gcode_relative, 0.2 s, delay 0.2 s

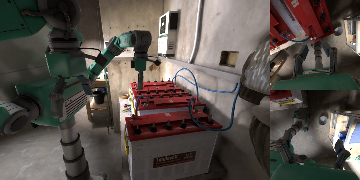R 359 -332 618, 0 0 -100, 0 -100 0, 116. L 497 -18 575, 0 0 -100, 7 -100 0, 44. Base. Camera 570 -602 765, -16 93 -34, 99 17 -1

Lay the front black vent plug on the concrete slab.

T2 G91 G1 X-0.8 Y-20.9 Z-28.1 A0.1 B-0.3 C-8.1 S43.8
